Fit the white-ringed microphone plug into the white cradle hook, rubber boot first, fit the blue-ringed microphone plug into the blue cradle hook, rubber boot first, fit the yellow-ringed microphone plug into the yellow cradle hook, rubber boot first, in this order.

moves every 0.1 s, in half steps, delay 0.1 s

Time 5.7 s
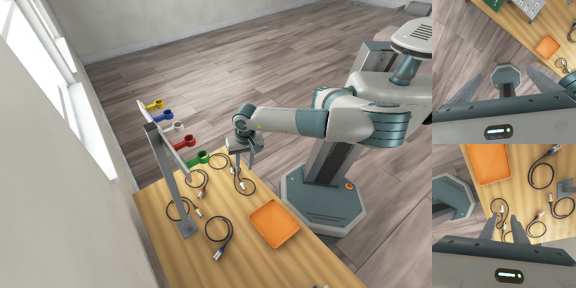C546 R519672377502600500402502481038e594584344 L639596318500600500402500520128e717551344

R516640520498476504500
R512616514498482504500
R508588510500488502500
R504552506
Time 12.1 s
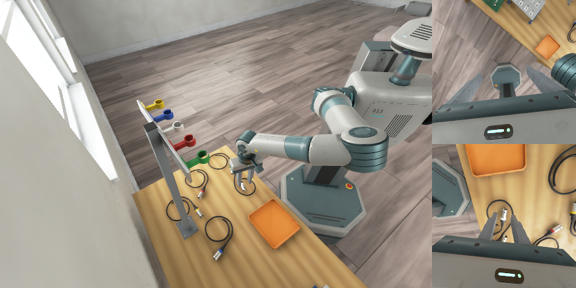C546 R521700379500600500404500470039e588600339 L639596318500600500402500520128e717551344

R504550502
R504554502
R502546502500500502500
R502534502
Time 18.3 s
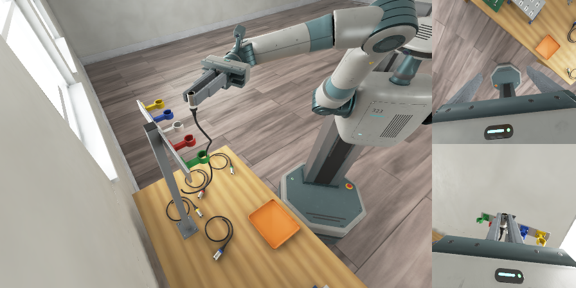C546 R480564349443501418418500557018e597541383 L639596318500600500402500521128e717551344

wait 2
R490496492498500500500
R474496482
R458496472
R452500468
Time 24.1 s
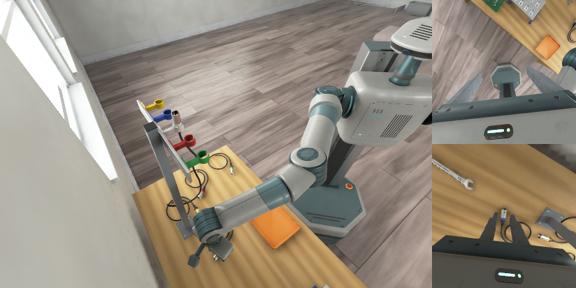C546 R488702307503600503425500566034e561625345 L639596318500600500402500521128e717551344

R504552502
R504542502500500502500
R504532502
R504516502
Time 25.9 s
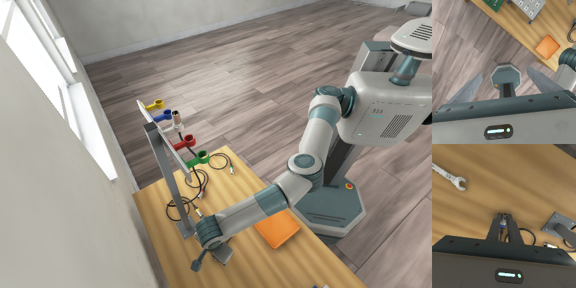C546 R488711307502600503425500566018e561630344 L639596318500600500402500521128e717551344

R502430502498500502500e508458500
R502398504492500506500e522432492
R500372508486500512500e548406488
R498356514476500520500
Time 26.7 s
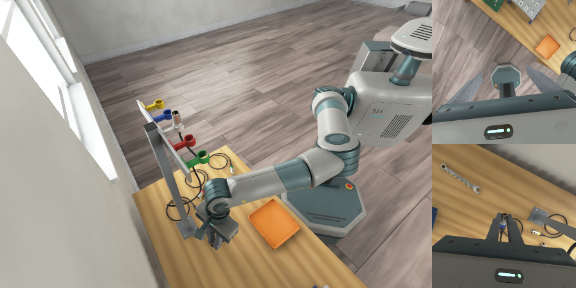C546 R488679309488598485425501566018e578604341 L639596318500600500402500520128e717551344

R494352550466504530500
R494352556466502530500
R494354562468502530500e554402538
R492356568468502530500
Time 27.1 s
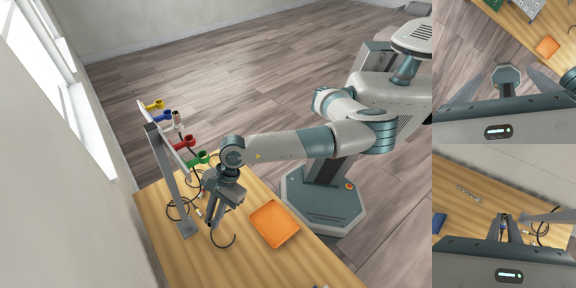C546 R486655317471590466426501567018e591586344 L639596318500600500402500521128e717551344

R492356570468502528500
R490360574468502528500
R490360578468502530500
R488362580468502530500
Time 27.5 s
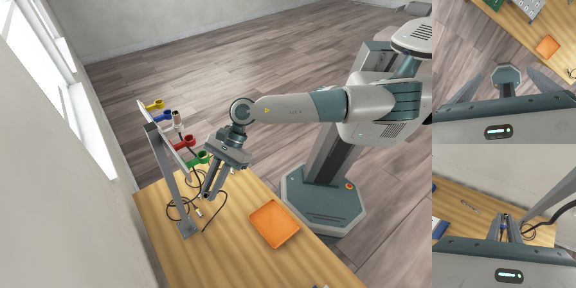C546 R485631328457576451426501567018e598570352 L639596318500600500402500520128e717551344

R488362584468500530500
R486362584466500530500
R482362586466500532500e498432568
R480362586464500534500
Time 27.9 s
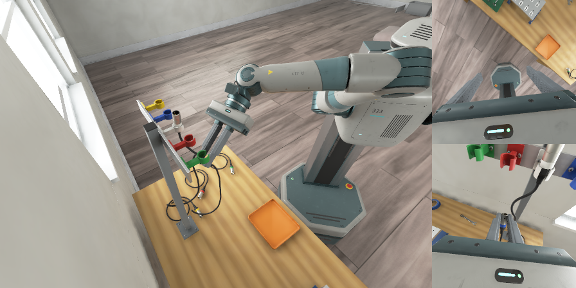C546 R482608341445557439426501567018e601558362 L639596318500600500402500520128e717551344

R478360586464498536500
R478358584460498538500
R476362576460498538500
R474376562460498536500
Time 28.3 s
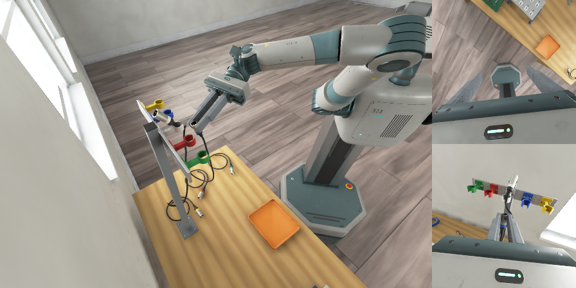C546 R478586355437531429425501567018e599547374 L639596318500600500402500521128e717551344

R474394542466498530500
R476416522476500522500
R484440508486500514500
R492464502
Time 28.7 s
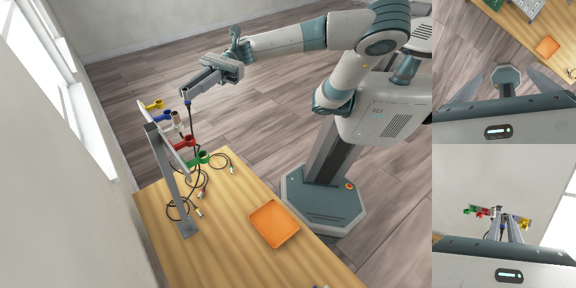C546 R473567363434504425425500566018e593542383 L639596318500600500402500520128e717551344

hold
hold
hold
hold
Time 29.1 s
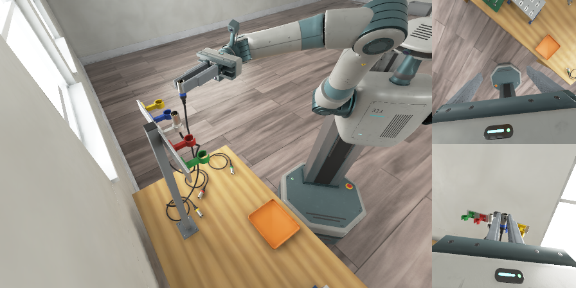C546 R472564363434501425425500566018e593542383 L639596318500600500402500521128e717551344

hold
hold
hold
hold
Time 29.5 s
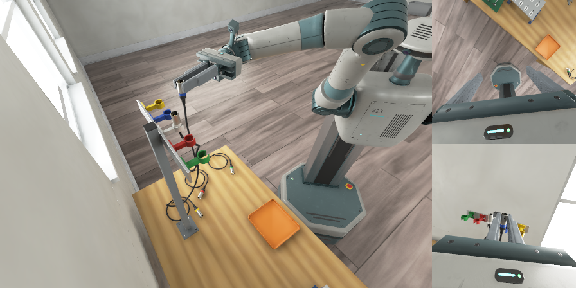C546 R472564363434501425425500566018e593542383 L639596318500600500402500521128e717551344

hold
hold
hold
hold
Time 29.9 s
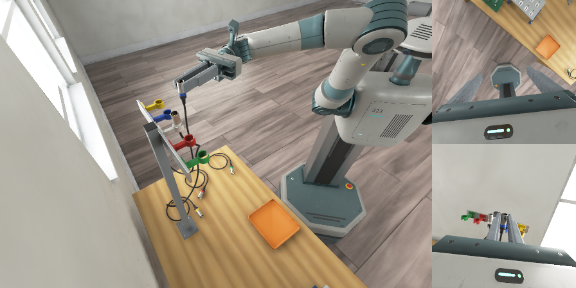C546 R472564363434501425425500566018e593542383 L639596318500600500402500521128e717551344

hold
hold
hold
hold
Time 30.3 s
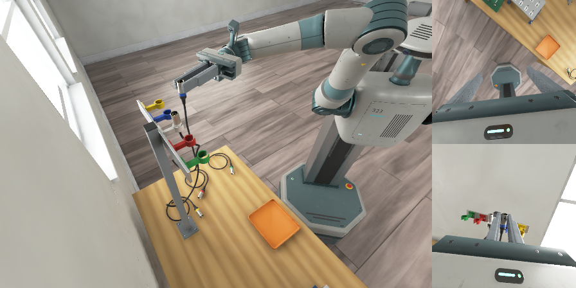C546 R472564363434501425425500566018e593542383 L639596318500600500402500521128e717551344

hold
hold
hold
hold
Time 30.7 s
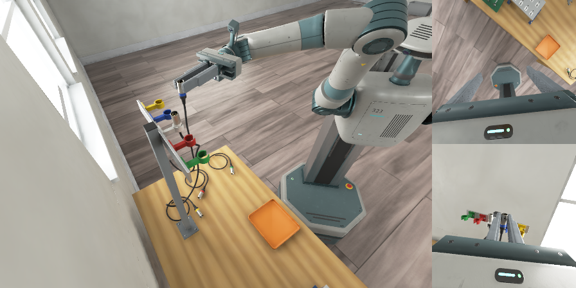C546 R472564363434501425425500566018e593542383 L639596318500600500402500521128e717551344

hold
hold
hold
hold
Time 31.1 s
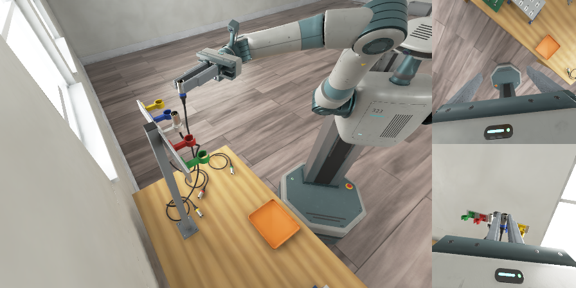C546 R472564363434501425425500566018e593542383 L639596318500600500402500521128e717551344

hold
hold
hold
hold
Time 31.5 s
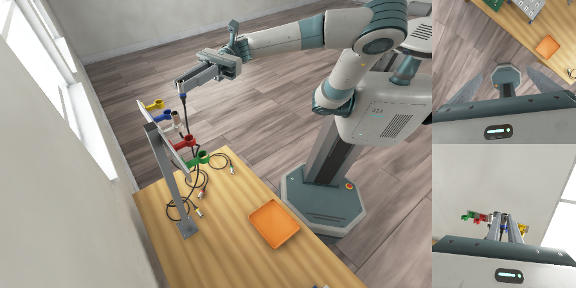C546 R472564363434501425425500566018e593542383 L639596318500600500402500521128e717551344

hold
R502496500
R490496492498500500500
R474498480
R460498470
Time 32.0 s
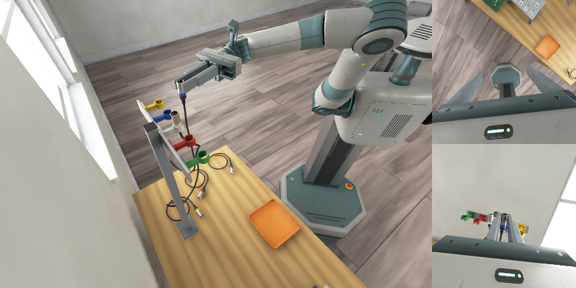C546 R471564362434501425425500566018e592543383 L639596318500600500402500521128e717551344

R452502466
R458512472e464518490
R470522480
R486526492
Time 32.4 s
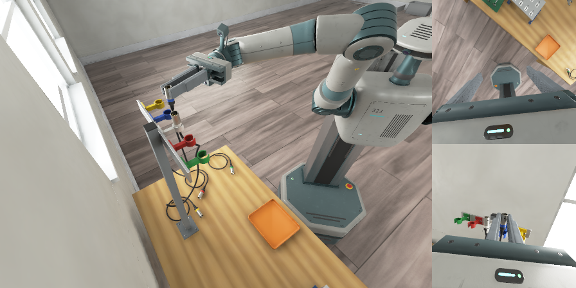C546 R464565357434501424424500566018e587545381 L639596318500600500402500521128e717551344

R496526498
R502522500
R502520500
R502516502
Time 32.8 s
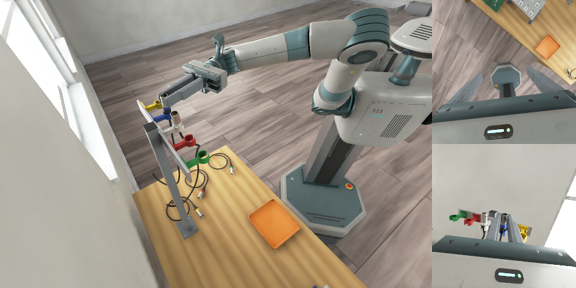C546 R462570356434501425425500566018e584547380 L639596318500600500402500521128e717551344

R504514502
R504508502
hold
hold
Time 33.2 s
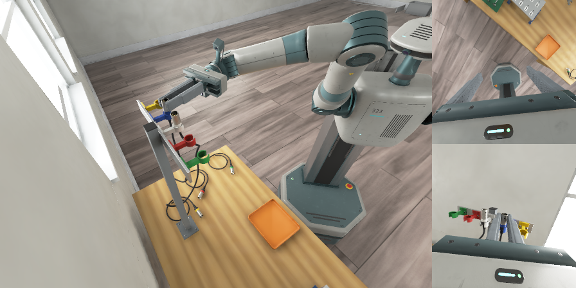C546 R462572356434500425425500566018e583547379 L639596318500600500402500521128e717551344

hold
hold
hold
hold
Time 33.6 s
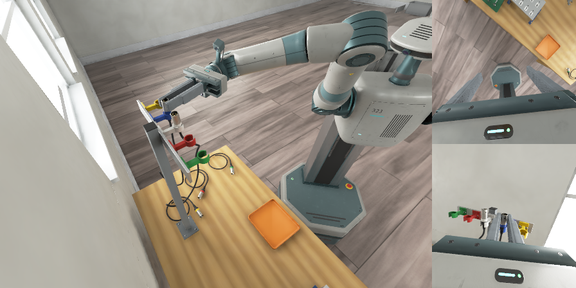C546 R462572356434500425425500566018e583548379 L639596318500600500402500520128e717551344

hold
hold
hold
hold
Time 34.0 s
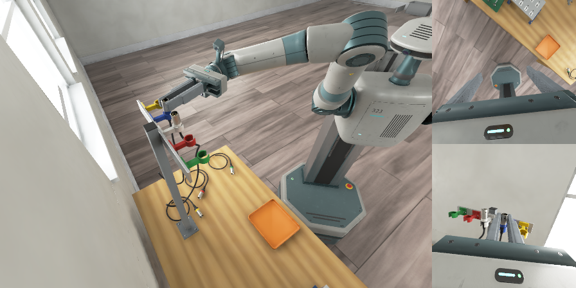C546 R462572356434500425425500566018e583548379 L639596318500600500402500520128e717551344

hold
hold
hold
hold
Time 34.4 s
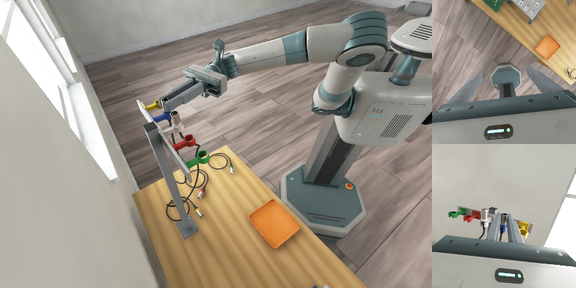C546 R462572356434500425425500566018e583548379 L639596318500600500402500520128e717551344

hold
hold
hold
hold
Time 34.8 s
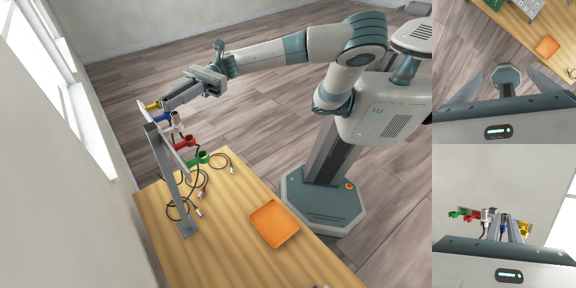C546 R462572356434500425425500566018e583548379 L639596318500600500402500520128e717551344

hold
hold
hold
hold
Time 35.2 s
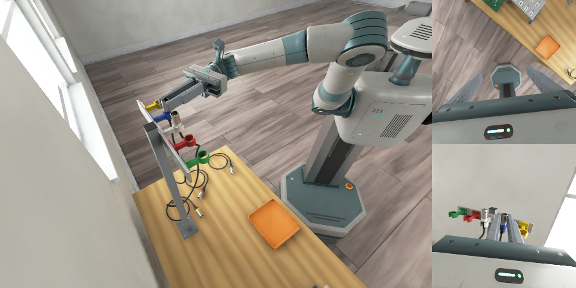C546 R462572356434500425425500566018e583548379 L639596318500600500402500520128e717551344

hold
hold
hold
hold
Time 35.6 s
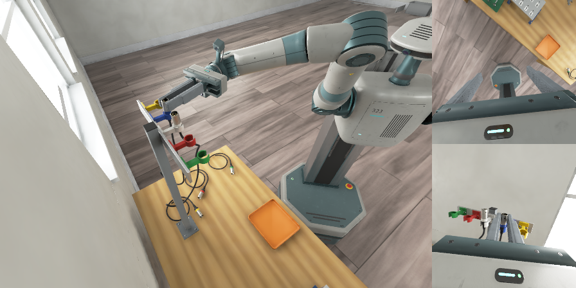C546 R462572356434500425425500566018e583548379 L639596318500600500402500520128e717551344

hold
R504498500500500498514
hold
R506494504
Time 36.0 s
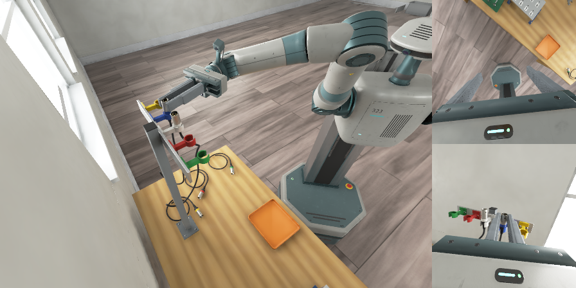C546 R462572356434500425425500566033e583548379 L639596318500600500402500520128e717551344

R510494510
R518494522
R528498532502500502500
R540512546512502502500
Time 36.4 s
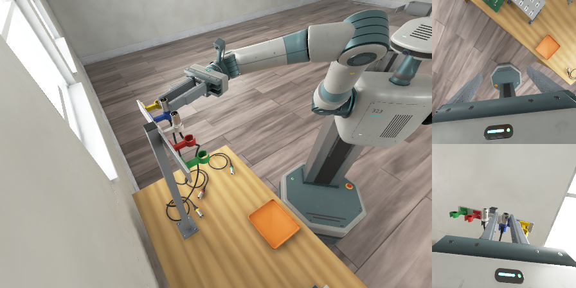C546 R463572357434501425425501566032e584547380 L639596318500600500402500520128e717551344

R548532554526506502500
R546556548544508502500
R538578538556510504500
R530598526566508504500
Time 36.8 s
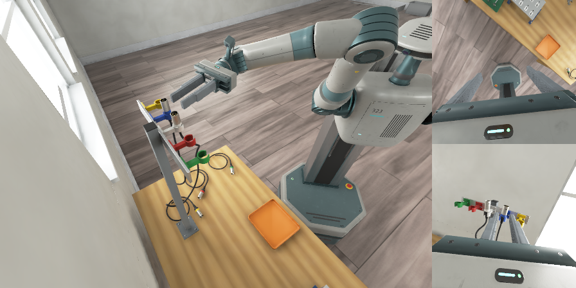C546 R469576364432509427427492567032e589546379 L639596318500600500402500521128e717551344

R526612520568506504500
R524624514570502502500e518564422
R524630508570498502503
R524636502570494502500
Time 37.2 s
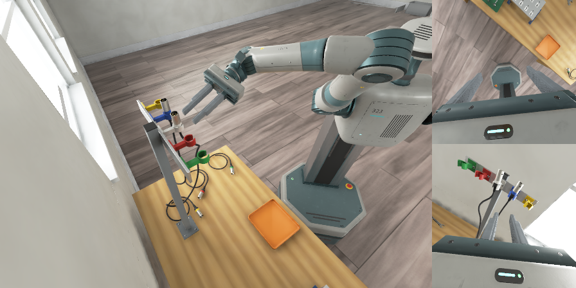C546 R474594368429533438430465562032e593554367 L639596318500600500402500520128e717551344

R522640496568492502503
R520644490568490500500
R518646484568490500500e516614418
R516644478568488500500
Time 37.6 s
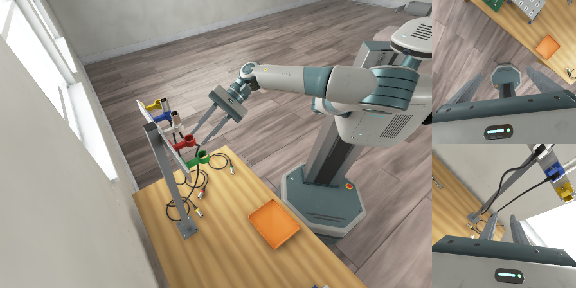C546 R477621367431557455428442537036e595574350 L639596318500600500402500520128e717551344

R514644474568488500500
R512642470568488498500
R510640464568488496500
R506636460568488494500
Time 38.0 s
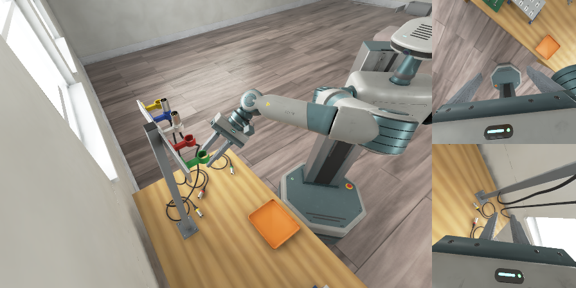C546 R479642363434570473426434511036e598590341 L639596318500600500402500521128e717551344

R504630458568488492500
R502626454568488490500e518630472
R500620452566488488500
R498612452566490484500
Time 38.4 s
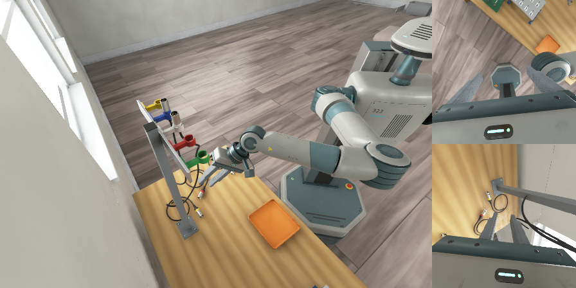C546 R480665356439579498423440480036e602613333 L639596318500600500402500521128e717551344

R494604452564490480500
R492598456562490476500
R490590462560490472500
R490582472558490468500
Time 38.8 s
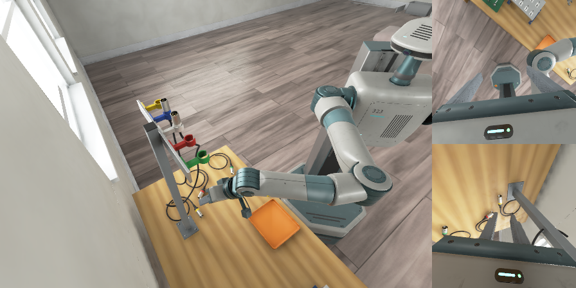C546 R478685346449581528419465454036e596636333 L639596318500600500402500521128e717551344

R488572484552490466500
R486562498540490470500
R486552508526492478500
R490534510514496486500
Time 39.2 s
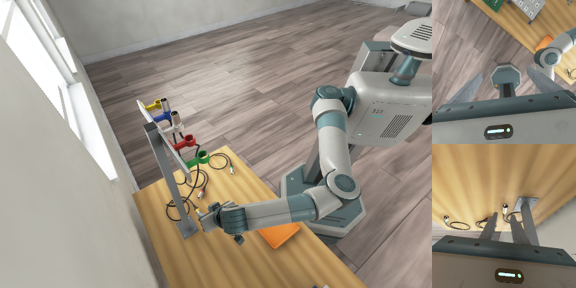C546 R476697343460578548417493444036e585643336 L639596318500600500402500521128e717551344

R496516506
hold
hold
hold
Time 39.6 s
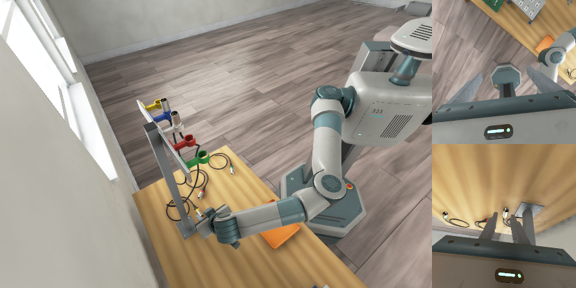C546 R475701344465577552418501443036e579646338 L639596318500600500402500520128e717551344

hold
R492510510498498502496
R482524518
R476538526498498502500
R476540528
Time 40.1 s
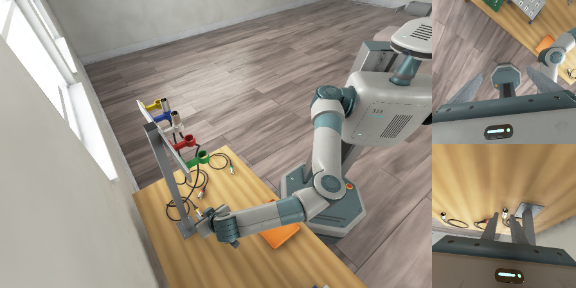C546 R473703345464578552419500442032e579647338 L639596318500600500402500521128e717551344

R482534524
R488524520
hold
hold
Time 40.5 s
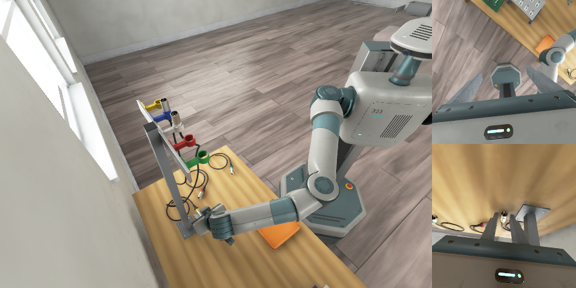C546 R469710349463578551419500442032e576651340 L639596318500600500402500521128e717551344

hold
R502498502
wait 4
R502500502
hold
hold
R502500502500500502468
R502498504
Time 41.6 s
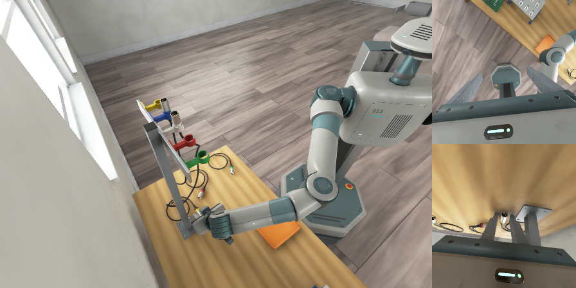C546 R469710350463578551419500442032e576651340 L639596318500600500402500521128e717551344

hold
hold
hold
hold
hold
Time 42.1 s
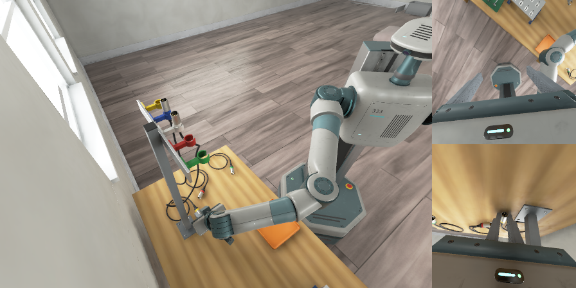C546 R469710350463577551419499442018e576651340 L639596318500600500402500521128e717551344

R502476502
R506450502498502500500
R516414502494510508500
R532388504488522516500
R552374508482536526500
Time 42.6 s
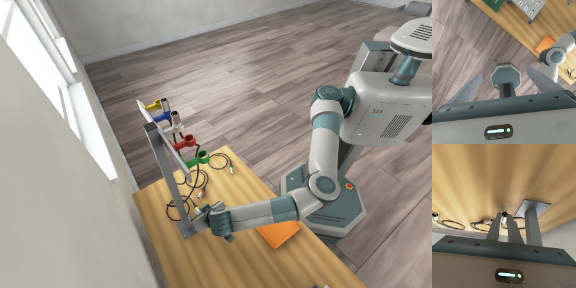C546 R470704350463578551418498443018e577648339 L639596318500600500402500521128e717551344

R568370514478544530500e568440474
R576370520474546532500 Le494504496
R576368526472546532500
R570362534468544530500
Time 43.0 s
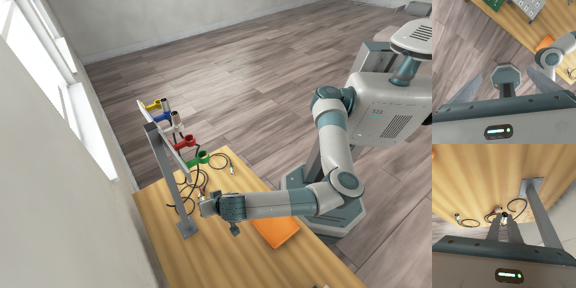C546 R479684351461578549410479463018e589638334 L639596318500600500402500520128e717552345

R560360540466540528500
R546356542462536524500
R532354544458532522500
R516352544454530520500
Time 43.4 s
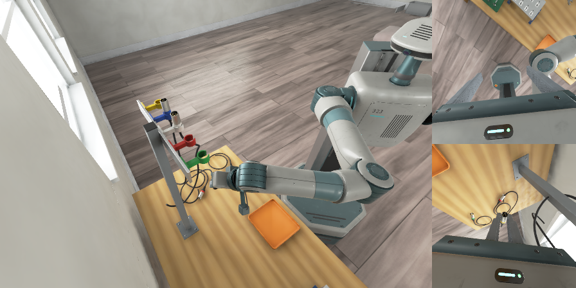C546 R489661357459580543409459491018e600625332 L639596318500600500402500521128e717551344

R504352546452528518500
R492352546448524516500
R482354544446522514500e474370540
R474354542444520514500e468364550
